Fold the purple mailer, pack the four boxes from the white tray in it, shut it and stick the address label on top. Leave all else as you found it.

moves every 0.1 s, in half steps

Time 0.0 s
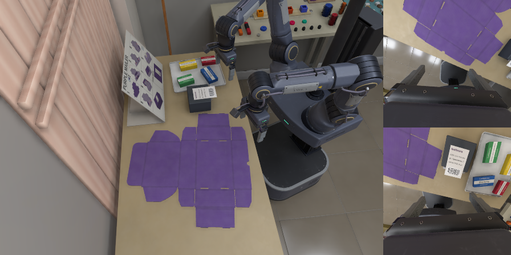C555 R525728483500600500457500590110e577657541 L545721398500600500457500590110e623660405

R502498501 L502498501
B501504496
B502513486
B505525473
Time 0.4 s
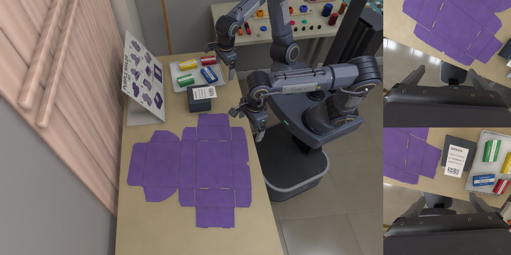C555 R526728483500600500460500591110e578657540 L543720398500600500460500592110e622660403

B508538460
B511548449
B512555441
B514560436
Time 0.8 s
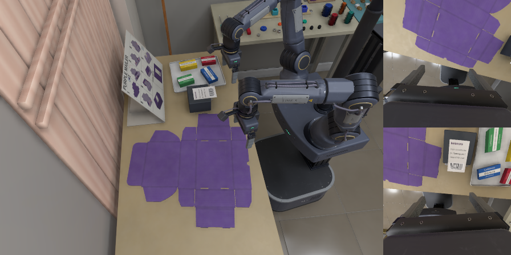C555 R530728479500600500472500596110e590657528 L536721392500600500472500596110e614660387

B515563432
B515562433
B514559436
B512554441
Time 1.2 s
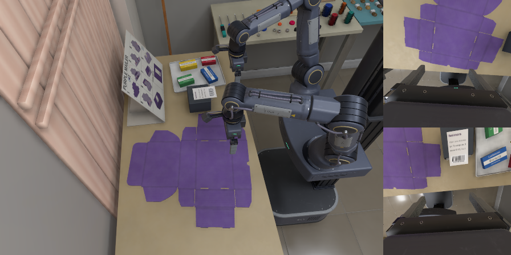C555 R536728473500600500494500600110e604657510 L523721386500600500494500600110e600660367

B510544452
B507534463
B504521477
B502509490
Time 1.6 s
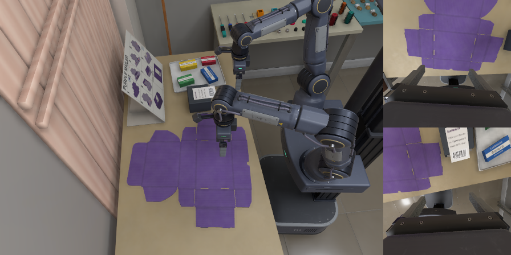C555 R539728470500600500503500600110e611657498 L517721385500600500503500600110e590660357

hold
R502500502
hold
hold
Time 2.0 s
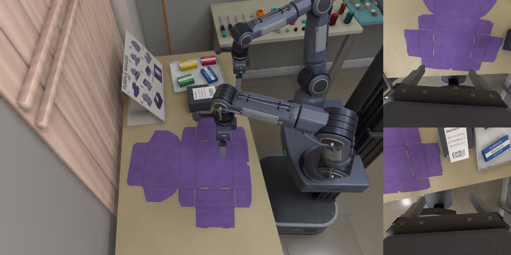C555 R539728470500600500503500600110e611657498 L517721386500600500503500600110e590660356

hold
hold
hold
R464514485500500502460 L484530474500500500460
R424528471500500502460 L463562449498500500460
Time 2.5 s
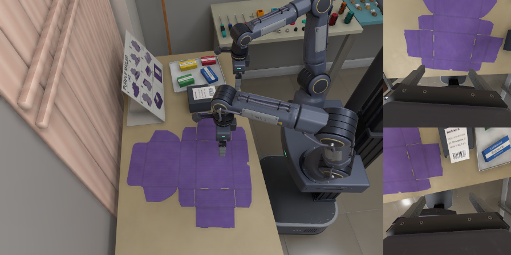C555 R536729469499600500503500600110e608658497 L516722384500600500503500600110e589660356

R403538464502500502460 L451580437498498500460
R407540463 L453578439
R413542465502502504460 L457574439
R415550467502502504460 L455574439498500502460
